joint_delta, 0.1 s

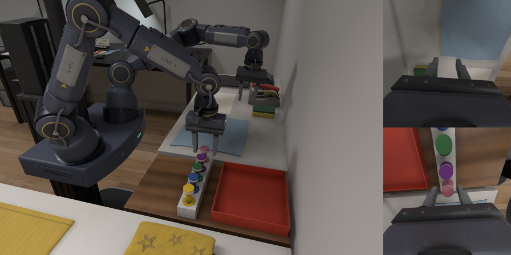R joints -31 39 -20 91 -9 57 109, 494 -108 75, 0 -1 -100, -100 0 0, 50. L joints 21 54 52 59 -54 93 -66, 592 222 117, -6 -6 -100, -100 0 6, 44. Torso joints 431. Base. Camera 623 -733 529, -23 83 -51, 97 26 -1

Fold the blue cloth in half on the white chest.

R485480499471500552503500 L505506492519490476503482 B500500500
